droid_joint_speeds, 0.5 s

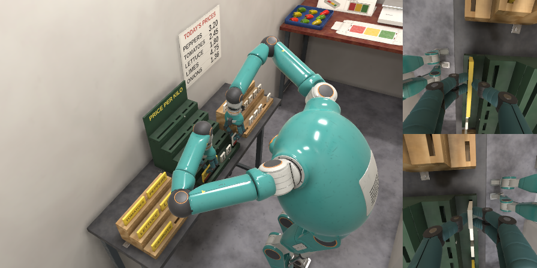R joints 129 54 -97 121 103 -70 -90, 393 -64 94, 1 -1 -100, -100 1 -1, 3, tips 0 -9 145, 12 11 146, -12 11 146. L joints 86 72 -48 130 -85 95 77, 393 177 108, 3 -7 -100, 100 0 3, 3, tips 0 11 145, 12 -9 147, -12 -9 147. Torso joints 417. Base. Camera -150 945 1191, 43 -59 -68, -85 -53 -7

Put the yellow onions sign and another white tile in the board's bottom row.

[-0.01, -0.01, 0.00, 0.00, -0.01, 0.01, 0.01, 1.00, 0.000, 0.000, 0.000, 0.000, 0.000, 0.000, 0.000, 0.000, 0.000, 0.01, -0.09, -0.04, -0.02, -0.04, 0.00, 0.05, 1.00, 0.000, 0.000, 0.000, 0.000, 0.000, 0.000, 0.000, 0.000, 0.000, 0.000, 0.000, 0.000, 0.000]
